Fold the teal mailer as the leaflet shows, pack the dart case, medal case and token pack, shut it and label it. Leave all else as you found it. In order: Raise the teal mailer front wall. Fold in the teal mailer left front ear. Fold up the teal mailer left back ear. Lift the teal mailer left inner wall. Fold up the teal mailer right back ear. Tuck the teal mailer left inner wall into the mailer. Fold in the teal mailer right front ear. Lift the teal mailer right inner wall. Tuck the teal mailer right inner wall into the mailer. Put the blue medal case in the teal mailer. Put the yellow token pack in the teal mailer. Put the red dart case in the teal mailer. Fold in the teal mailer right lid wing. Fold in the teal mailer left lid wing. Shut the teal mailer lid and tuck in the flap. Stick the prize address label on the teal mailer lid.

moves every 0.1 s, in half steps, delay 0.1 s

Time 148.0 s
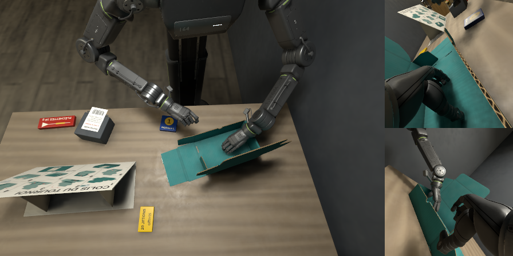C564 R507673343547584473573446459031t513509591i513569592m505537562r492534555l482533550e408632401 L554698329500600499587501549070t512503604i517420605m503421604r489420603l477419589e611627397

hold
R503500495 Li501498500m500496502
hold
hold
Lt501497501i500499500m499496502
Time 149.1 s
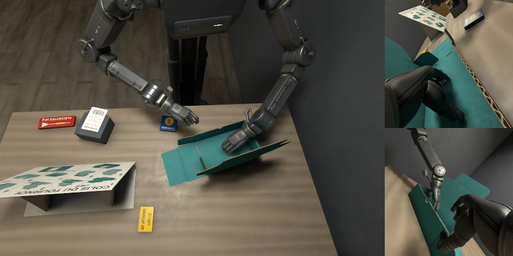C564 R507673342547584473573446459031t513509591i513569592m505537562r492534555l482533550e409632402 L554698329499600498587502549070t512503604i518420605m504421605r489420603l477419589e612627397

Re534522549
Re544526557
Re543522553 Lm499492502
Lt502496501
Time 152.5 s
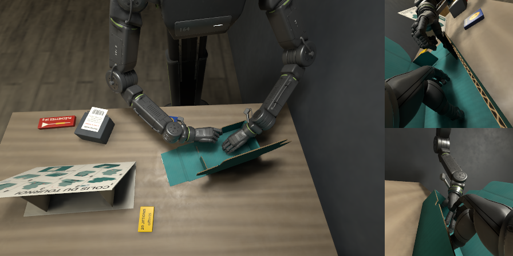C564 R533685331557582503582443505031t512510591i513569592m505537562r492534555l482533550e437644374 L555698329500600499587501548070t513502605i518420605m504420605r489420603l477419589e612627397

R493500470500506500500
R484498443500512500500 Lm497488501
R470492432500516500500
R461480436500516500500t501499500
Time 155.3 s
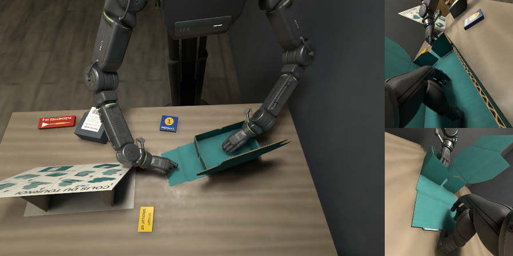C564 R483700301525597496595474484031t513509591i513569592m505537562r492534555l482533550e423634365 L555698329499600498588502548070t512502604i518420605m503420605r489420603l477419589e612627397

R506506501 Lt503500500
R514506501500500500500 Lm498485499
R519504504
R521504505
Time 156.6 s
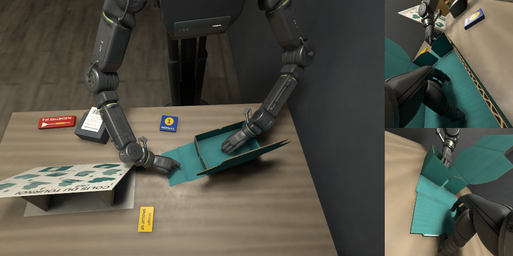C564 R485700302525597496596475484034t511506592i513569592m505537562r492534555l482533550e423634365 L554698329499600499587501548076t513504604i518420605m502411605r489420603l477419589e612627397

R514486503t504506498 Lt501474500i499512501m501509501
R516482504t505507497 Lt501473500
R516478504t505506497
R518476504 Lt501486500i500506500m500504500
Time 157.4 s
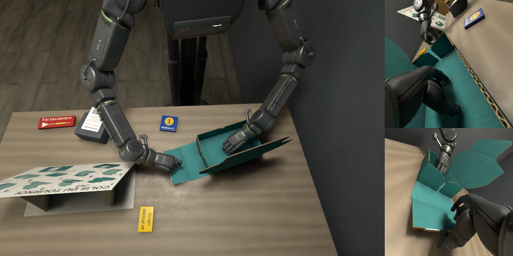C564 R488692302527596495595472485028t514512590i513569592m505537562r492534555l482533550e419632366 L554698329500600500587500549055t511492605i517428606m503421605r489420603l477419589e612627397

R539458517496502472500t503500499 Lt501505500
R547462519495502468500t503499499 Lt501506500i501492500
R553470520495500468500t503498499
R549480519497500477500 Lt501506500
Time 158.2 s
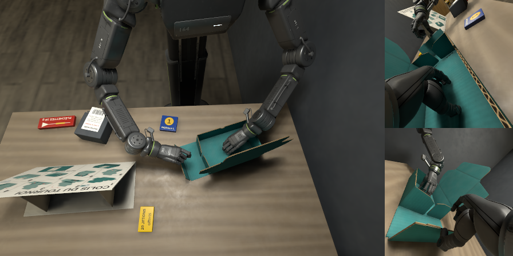C564 R498681306547588492587452486028t514512590i513569592m505537562r492534555l482533550e420634370 L554698329500600499587500549056t511493605i517429606m503420605r489420603l477419589e611627397

R455502481504500517500
R468476476502496509500
R488450473500490498500t499500500
R504434472498486489500t498501500 Lt501508499
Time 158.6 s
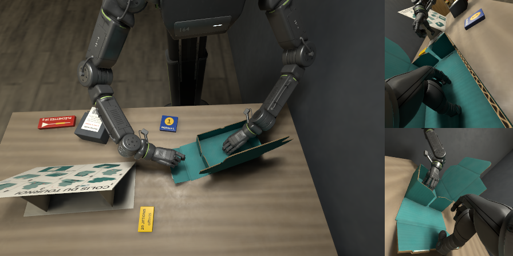C564 R491679302541591494590458487033t515508591i513569592m505537562r492534555l482533550e417631367 L554698329500600499587501549056t512493605i517429606m503420605r489420603l477419589e612627397

R510432474498486489500
R508452481500490492500t499501500
R505476489 Lt501508500
hold
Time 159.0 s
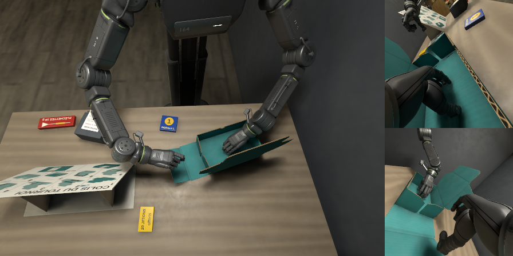C564 R492669299546589496588454493032t513509591i513569592m505537562r492534555l482533550e418629363 L554698329499600499587501549057t512493604i517429606m503420605r489420603l477419589e612627397

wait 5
R502502500
hold
hold
hold
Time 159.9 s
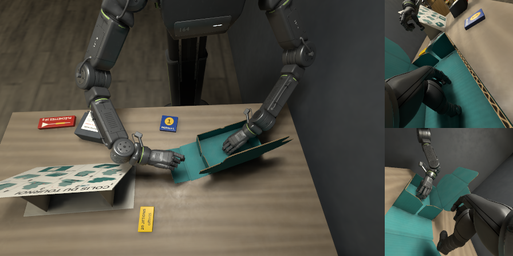C564 R492669299547588497588453493032t513509591i513569592m505537562r492534555l482533550e418629363 L554698329499600499587501549056t512493605i517429606m503420605r489420603l477419589e611627397

Ri500501501
Rt501497506i500505507m499500510r500500503l501500501
Rt501491511i502513512m498512529r499502523l501497511
Rt499484512i503517511m498531540r497523543l499508532
Rt500484507i504511506m499549532r497547543l496535539
Rt500490501i503504501m500537515r499550525l493557523
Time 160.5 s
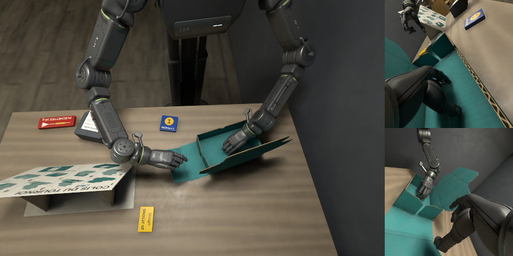C564 R492669299547588497588453493069t513494604i516588604m503564603r489552597l481539582e418629363 L554698329499600499587501549056t512493605i517429606m503420605r489420603l477419589e611627397

Rt500495499i502501500m500522502r500535506l493546505
Rm500511499r501517498l498525494
Rr500508498
hold
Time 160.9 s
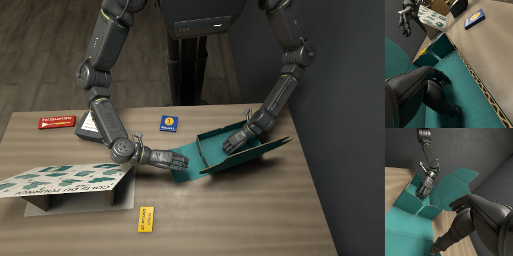C564 R492669299547588497588453493081t513489603i518588604m503589605r490589602l476587586e418629363 L554698329499600499587501549056t512493605i517429606m503420605r489420603l477419589e611627397

Rl500502499
R500506500498498500500t500503501i500499500m500499500r500498500l500499501
R494514501494498499500t500510503i500495502m500497501l500499501
R487522501491498496500t500505501i500496501m500495500r500495500l500497502
R483526502489498495500t500503501i500495501m500498500
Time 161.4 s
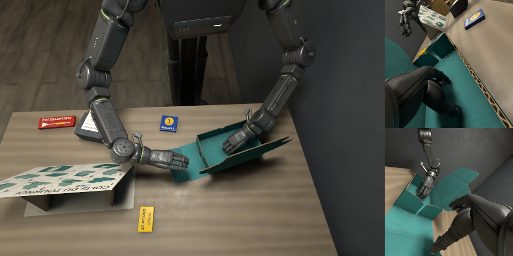C564 R491671299547588495588453495080t513494605i518586605m503588606r490588602l476586587e418630364 L554698329499600499587501549056t512493605i517429606m503420605r489420603l477419589e611627397

R481528504489498495500t500510502i500492501m500496500r500495500l500496502
R481528504489498495500t500502500i500498500m500497500
R481530504489498495500t500502499i500498499m500496500r500495500l501497502
R483528502489498495500i500499499m500496499r500496500
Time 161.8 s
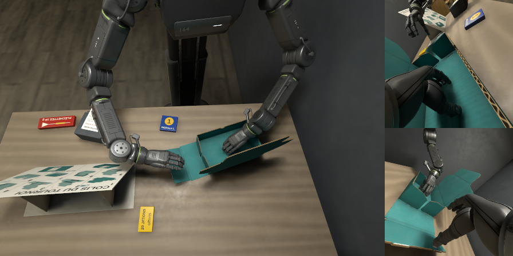C564 R488675300550586490586450500069t513500606i518580606m503583605r490582602l476582589e418632367 L554698329499600499587501549056t512493605i517429606m503420605r489420603l477419589e611627397

R483528502488498497500t500500499i500497500m500495500r500495500l501498501
R483528502488498497500t500503500i500497500m500495500r500496500l500496502
R483528504489498495500t500505500i500495500m500495500r500495500l500495502
R483528504491498496500m500495500r500496500
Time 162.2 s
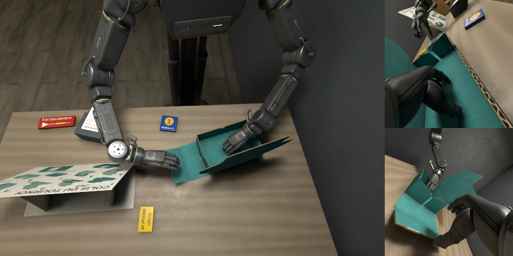C564 R485680300552584484585447504064t513500605i518577606m503577605r490577602l477579590e420634370 L554698329500600499587501549056t512493605i517429606m503420605r489420603l477419589e611627397

R481528502489500495500t500504500i500496500m500495500r500495500l500496501
R483528502489498495500t500504500i500496500m500495500r500496500l500496500
R485528503489498495500t500504500i500495500m500495500r500495500l500496500
R487526503488498497500t500504500i500495500m500495500r500496500l500496500
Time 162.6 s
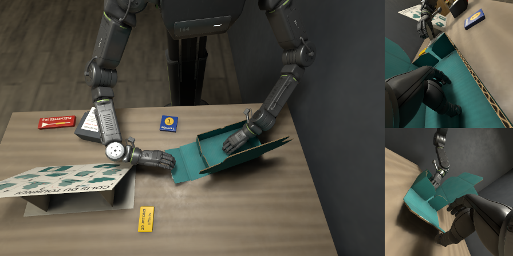C564 R481685301555581479583445509053t513506605i517571605m503571605r490571602l477572592e421636371 L554698329500600499587501549056t512493605i517429606m503420605r489420603l477419589e611627397

R495526505492500498500t500504500i500495500m500495500r500495500l500495500
R505526505494500499500t500504500i500495500m500495500r500496500
R519526508t500504500i500495500m500495500r500495500l500496500
R530524511t500504500i500495500m500495500r500495500l500496500e512508501
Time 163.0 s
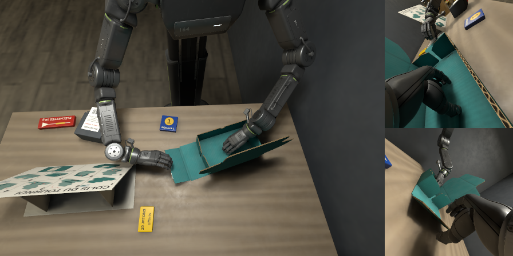C564 R481689302557578476582444512041t513511605i517564605m503565605r490565602l477566592e424637372 L554698329500600499587501549056t512493605i517429606m503420605r489420603l477419589e611627397

R536524512t500505500i500495500m500495500r500495500l500496500
R539522511t500505500i500496500m500496500r500495500l500496500
R533518510t500505500m500497500l500497500
Rt500505500
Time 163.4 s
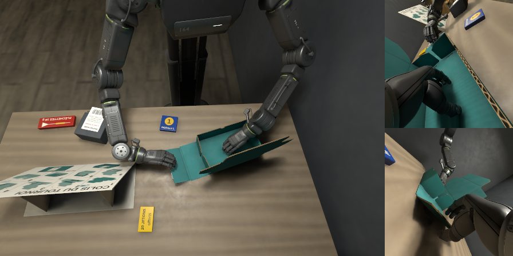C564 R486693304557578476582444512032t513515605i517560605m503560605r490560602l477562592e426639372 L554698329500600499587501549056t512493605i517429606m503420605r489420603l477419589e611627397

Ri500497500
Rt500510498i500494499m500497499
Rt500504500i500495500m500495500r500495500l500495500
Rt500504500i500495500
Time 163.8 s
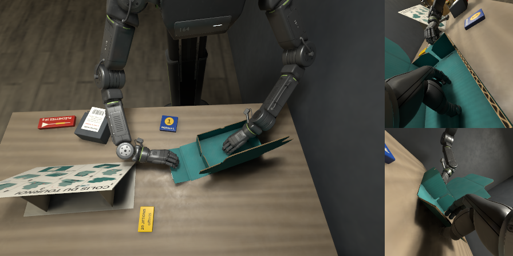C564 R488694304557579475582444512019t513524604i517554605m504556605r490558602l477560592e427639373 L554698329500600499587501549056t512493605i517429606m503420605r489420603l477419589e611627397

Rt500502501i500496501m500496501r500495500l500495500
Rt500503500i500495500m500495500r500495500l500495500
Rt500504500i500494500m500495500r500495500l500495500
Rt499505500i500493500m500494500r500495500l500495500
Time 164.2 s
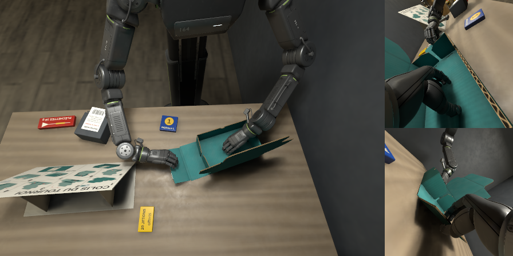C564 R488694304557579476582444512011t513526604i517549606m504551605r490551602l477553592e427639373 L554698329500600499587501549056t512493605i517429606m503420605r489420603l477419589e611627397

Ri500494500m500495500r500495500l500494500
Rt500499500m500495500r500495500l500494500
R502502498t500499500i500499499m500494500r500495500l500494500
Rt501513496i499491497m500497499r500493500l500493500
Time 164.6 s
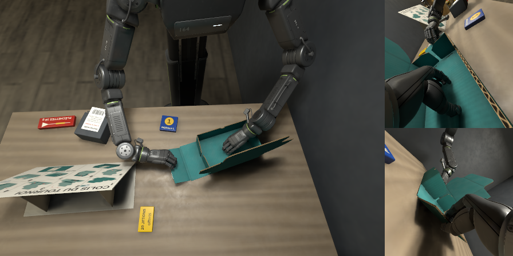C564 R488694304557578476582444512007t512526605i518546606m503545606r490545602l476546592e427639373 L554698329500600499587501549056t512493605i517429606m503420605r489420603l477419589e611627397

Rt503526490i499485494m500496497
Rt505534483i499481491m500494495
R506492499500500510500t504529485i498480490m501492494r501493496
R516474504498500526500t504527486i498479490m501491495r502491495
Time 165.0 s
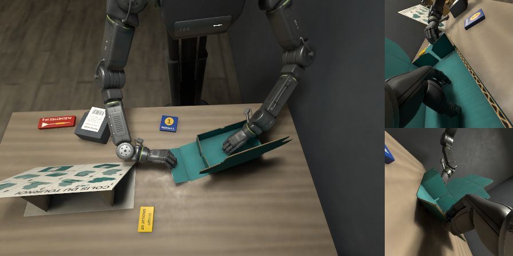C564 R488693305557579475582445513000t513533603i518545606m503546605r489544603l476541592e426639373 L554698329500600499587501549056t512493605i517429606m503420605r489420603l477419589e611627397

R527456506495500540500
R533446510494502546500i498481491r501492496
R540446511494502546500
R546452515494502546500m500493497l501498499
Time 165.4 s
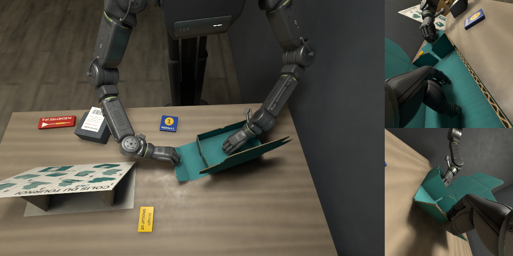C564 R492687306539588473592464515000t512532604i517543606m504544604r489544603l476541592e418633371 L554698329500600499587501549056t512493605i517429606m503420605r489420603l477419589e611627397

R552456516494500546500
R556460517494500546500t505529485i498486493m500495498r502492496
R560466518496502544500i499488494m500497498
R565474519496504542500i499490495
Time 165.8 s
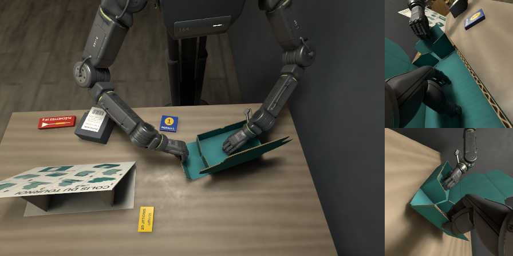C564 R500679309511594468598494516000t511529604i518539604m503542604r489542602l476542592e417629364 L554698329499600499587501549057t512493605i517429606m503420605r489420603l477419589e612627397

R569480520496504536500t506532484
R573482521498502528500i500493497m500499500
R573480521499502520500m500501500r502494497
R571476520501502515500t507534483i502495498m500501501l500495498
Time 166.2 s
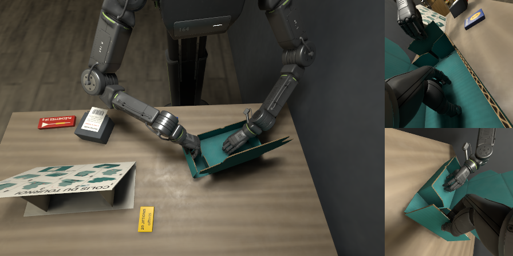C564 R509675312494593465598512516000t510527605i515537603m503541603r489543602l477544593e428632358 L554698329500600499587501549057t511493605i517429606m503420605r489420603l477419589e611627397

R571478520500502508500i502496498m501497498l499494498
R573484521t508535482l498493498
R573492521i499499499l497493498
R575498521t509536482i499500500m500498499r501493496l496492498
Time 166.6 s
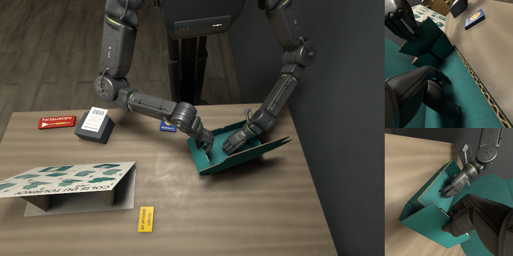C564 R520671316488593464597519516000t509526605i518536603m504541603r490544603l478547594e438635355 L554698329500600499587501549057t511493605i517429606m503420605r489420603l477419589e611627397

R562502516t510536482l495492498e547510492
R541506509t511536482l495492498e526504496
R518508500l495490497
Rt511536482l494490497
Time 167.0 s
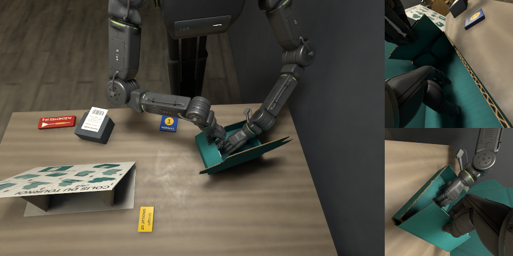C564 R529669320488592464597519516000t509526604i517537604m504541603r490545603l478549594e444635353 L554698329500600499587501549056t511492605i517428606m503420605r489420603l477419589e611627396

R501512494503504497500t512536482
hold
Rl493490497
Rt513536482i500499499
Ri500499500l492490497
hold
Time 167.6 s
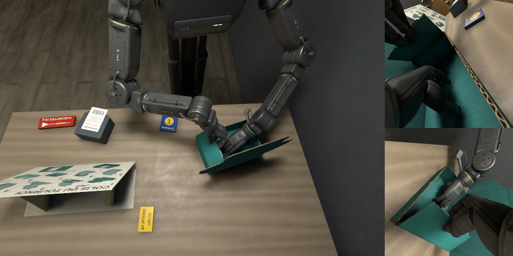C564 R529669320488593464597519516000t509527604i517538604m504541603r490545603l478549594e445635353 L554698329500600499587501549056t511492605i517429606m503420605r489420603l477419589e611627396

R495510493t507519494i500499500m500499499r500496498l498496499
R486506489502504492500t499500500i500499499m500499500r500499500l500499500
R478504487502504490500t500499500i500501500m500501500r500501500l500501500
R474502486503502488500t500499500m500501500
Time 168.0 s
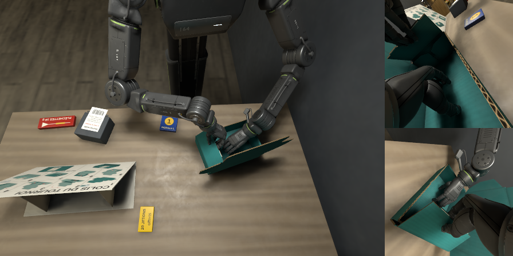C564 R527669319490593464598516515004t509523605i517538604m504542603r490546603l479550594e442635354 L554698329500600499587501549056t511493605i517429606m503420605r489420603l477419589e611627396

R473498486505500489500t501503499i500500499m500501500
R473496486505500489500t501502499i500501499m500501500r500501500l498500500
R473496486502500490500t501498499i500509499m500506500r500506500l500507499
R472496487502500490500t502495500i501520501m500511501r500511500l499515498
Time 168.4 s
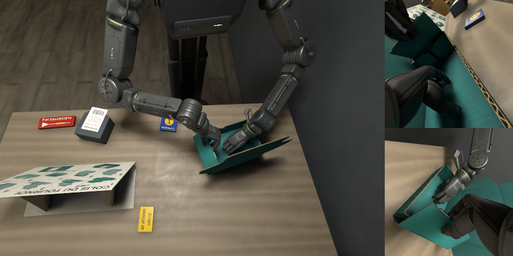C564 R522668317496594466598510515008t510522604i517540604m504545603r490549603l478553593e436634355 L554698329500600499587501549056t512493605i517429606m503420605r489420603l477419589e611627397

R470494487502500490500t503499500i500514501m500508502r500506499l500507498
R466492486503500488500t503496500i500514501m500510501r500507499l500504499
R464490486503500488500t503498500r500505499l500501499
R462490487503500486500t501495500i500509500m499509500r500508500l499505500
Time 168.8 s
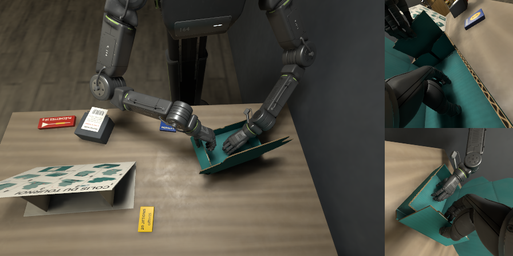C564 R517667315501594467599504515025t513518604i517556605m504556605r490557602l478560592e429632357 L554698329500600499587501549056t512493605i517429606m503420605r489420603l477419589e612627397

R466484488503500488500t500498500i500504501m499505501r500504500l499503500
R470478487503500488500t500495500i500507501m500507501r500506500l499505500
R478464489502500490500i500505500m500505500l500504500
R487452493502500490500t500495500i500506500m500506500r500506500l500506500
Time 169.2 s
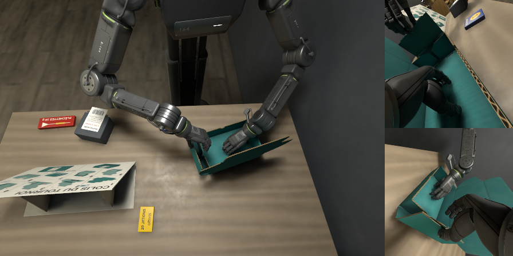C564 R512663313508594468599497515038t513513604i517564606m503563605r490564602l477566592e423629358 L554698329500600499587501549056t512493605i517429606m503420605r489420603l477419589e612627397

R495454497m500504500
R498472498t500499500
R502488498
hold
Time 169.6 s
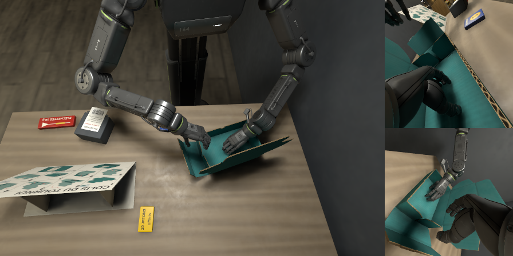C564 R511657313511594469599494515044t513511604i517567606m503567605r490568602l477570592e421627357 L554698329500600499587501549056t512493605i517429606m503420605r489420603l477419589e611627397

R502500498
hold
R493500494507502495500t500502500i500499500m500499500r500499500l500499500
R481500485520504486500
R466500478531508480500t500503500i500498500r500498500l500497500
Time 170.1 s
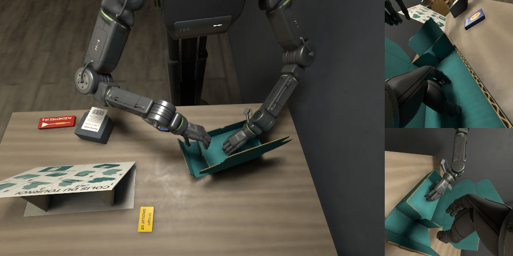C564 R511656313512595470599492514043t513512604i517567606m503567605r490567602l477569592e420627357 L554698329500600499587501549056t512493605i517429606m503420605r489420603l477419589e611627397

R459500474538510476500t500508499i500496499m500498499l500498500
R457500474538510476500t500501500i500499500m500499500r500497500l500497500
R457504474538510476500t500508499i500496499m500497499
R449512472529508480500t500500501i500498500m500498500
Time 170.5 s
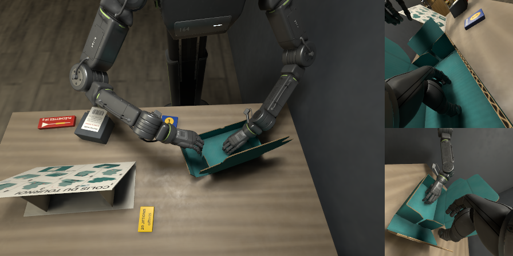C564 R504656309524597490597476505036t513516604i517564605m503565605r490565602l477566592e416625359 L554698329500600499587501549056t512493605i517429606m503420605r489420603l477419589e612627397

R439522470518506486500t500501500i500499500m500499500r500497500l500497500
R435532471507502489500t501509499i500495500m500497500r500495500l500495500
R438544474502500492500t500501500i500499500m500499500r500498500l500499500
R461560483499500494500t500502500i500496500m500496500r500496500l500496500
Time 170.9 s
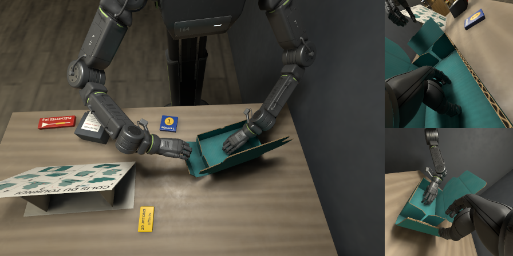C564 R494660305533594500594467499027t513522604i517560605m503563605r490561602l477563592e414625361 L554698329500600499587501549056t512493605i517429606m503420605r489420603l477419589e612627397

R490576491500500492500m500496500
R516586504500500492500t499501500i500497500r500497500l500496500
R531586509500498490500t500501500i500499500m500501500
R542572512500496492500t501510498i500496499m500499500
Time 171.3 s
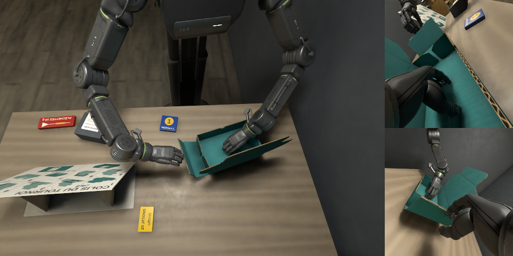C564 R492673304538592500592462500024t513521604i517558605m504559605r490558602l477559592e419631364 L554698329499600499587501549056t512493605i517429606m503420605r489420603l477419589e612627397

R552550516500492492500t500501500i500499500m500500501
R558524517500488490500t500508498i500496499m500497499
R560502516501482488500t501512496i500493498m500495499
R560490516501478486500t500496501i500501501m500498500
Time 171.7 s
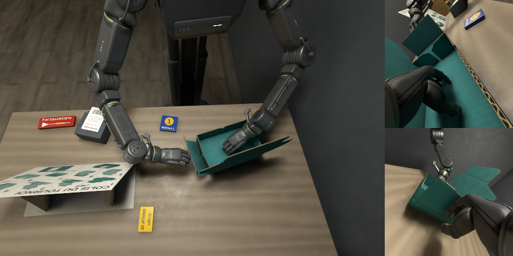C564 R501681307544590502590456504016t513528603i517555604m503558605r490557602l477559592e427635363 L554698329499600499587501549056t512493605i517429606m503420605r489420603l477419589e611627397

R562484514502474484500
R564488517502476484500
R564492517504478484500
R560500516502482490500t500496500i500504500m500504501r500502500l500503500
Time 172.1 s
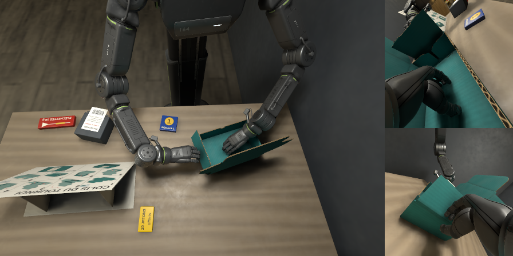C564 R513678310552584511583446518020t513523604i517555605m503556605r490557602l477559592e436637360 L554698329499600499587501549056t512493605i517429606m503420605r489420603l477419589e612627397

R552506514501486496500i501505500m500503500
R540510511t500495500i501508500m500505500r500504500l500504500
R529510509500496502500i501512501m500506500r500504500l500503500
R519508506499498504500t500496500i500514501m500506500r500504500l500504500
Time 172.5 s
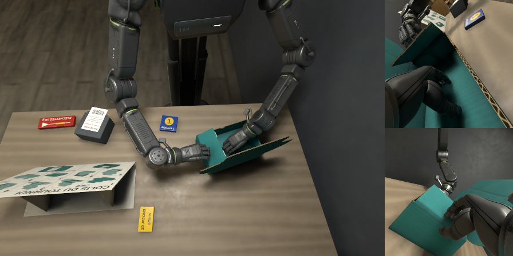C564 R519679312553583515580445522026t513519604i518556604m503559605r490560602l477562592e441638358 L554698329499600499587501549057t512493605i517429606m503420605r489420603l477419589e611627397

R514506503499498506500t500496500i500512500m500507500r500504500l500504500
R510506502499498506500t500495500i500505500m500509502r500504500l500504500
R510506502499498506500t500495500i500501500m500511502r500505500l500505500
R510506502498498508500t500494500i500500501m500511501r500505500l500505500
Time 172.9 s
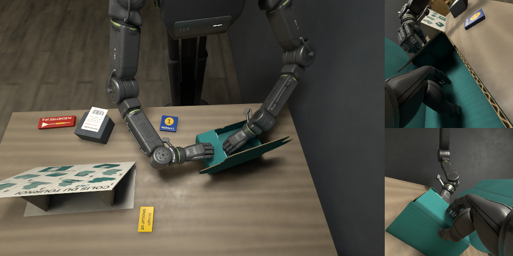C564 R521679313551585515581447524042t513513604i518569605m503567605r490566602l477568592e442637357 L554698329499600499587501549057t512493605i517429606m503420605r489420603l477419589e611627397

R508506502498498508500t500495500i500501500m500510501r500505500l500504500
R506506499498500508500l500503500
Rm500499500
Rm500495500
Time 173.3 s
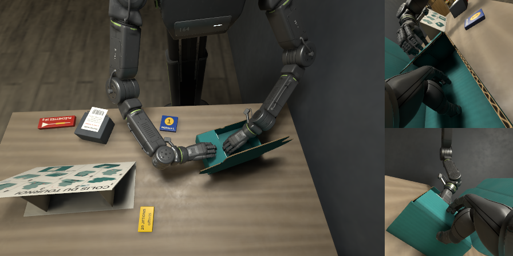C564 R522680313548587514583450525052t513509604i518570605m503576606r490571602l477573592e442637357 L554698329499600499587501549057t512493605i517429606m503420605r489420603l477419589e611627397

hold
hold
R504504499499500504500t500497500i499504501m500499500r500503500l500502500
R506504501499498506500l500503500
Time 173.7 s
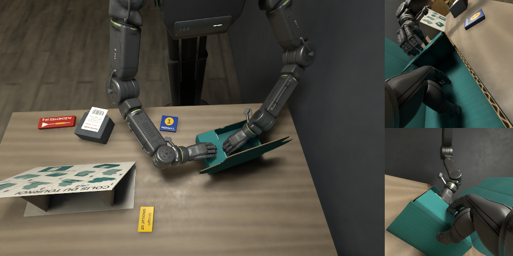C564 R522680313547587514583451525052t513508604i518571605m504573605r490571602l477574592e442637357 L554698329500600499587501549056t512493605i517429606m503420605r489420603l477419589e611627397

R506506501498498508500t500495500i500505500m500503500r500505500l500504499
R508506502498498508500t500497500i500502500r500503500
R510510500497496512500t500495500i500504500m500507500r500505500l499505498
R512512501494494517500t500496500i500503500m500506500
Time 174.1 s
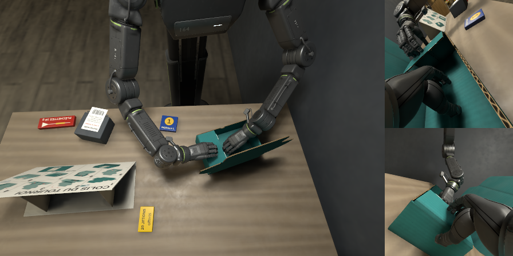C564 R523681314543589514585455527060t513503604i517576606m503576605r490576602l477577591e443637356 L554698329500600499587501549056t512493605i517429606m503420605r489420603l477419589e611627397

R515522499492490527500m500505500
R516528500489488532500t500501500i500499500m500499500r500498500l500499500
R513532499489488532500t500505500i500499500m500498500
R509532498487490530500t500509500i500497500m500497500r500496500l500498501
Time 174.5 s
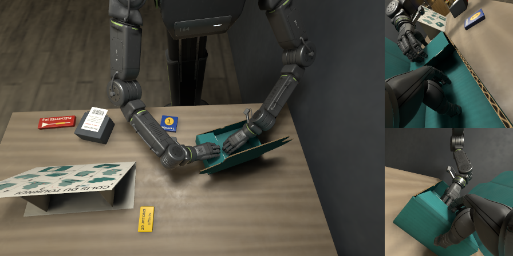C564 R525685314527596510589471535063t513502605i517578606m503579605r490577602l478575591e446635352 L554698329499600499587501549056t512493605i517429606m503420605r489420603l477419589e611627397

R503528495488490526500m500498500r500497500
R501526496491490523500t500507500i500496500m500496500r500496500l499499500
R499522496492490517500t500506500i500495500m500495500r500495500l499497500
R499522496495492513500t500505500i500495500m500495500r500495500l500496500
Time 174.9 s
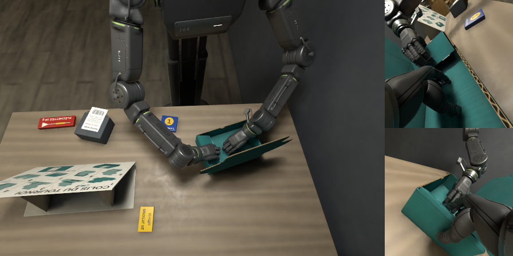C564 R525690313513599506590486542051t513511605i517574605m503575605r490572602l477573592e449633349 L554698329500600499587501549056t512493605i517429606m503420605r489420603l477419589e611627397

R497520495495494511500t500505500i500495500m500496500r500495500l500496500
R497518495496494509500t500505499i500495500m500496500r500496500l500496500
R495518497496494507500t500505499i500495500m500496500r500496500
R494518499t500505499i500495500m500496500r500496500l500497500
